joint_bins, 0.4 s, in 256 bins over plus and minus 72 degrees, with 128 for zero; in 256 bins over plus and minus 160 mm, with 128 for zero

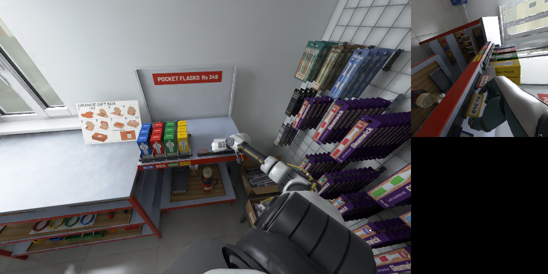R joints 0 53 87 77 -43 -84, 485 -508 38, 51 -32 -80, 53 85 0, 37, tips 15 10 125, 15 81 126, 6 43 75, -10 41 66, -21 39 59. Torso joints 422. Base. Head -40 40. Camera 58 -61 674, 58 -49 -65, -64 -77 0

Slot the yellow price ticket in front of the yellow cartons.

128 128 128 128 128 128 57 128 130 127 128 126 127 128 128 126 128 128 127 128 128 127 128 128 128 128 128 128
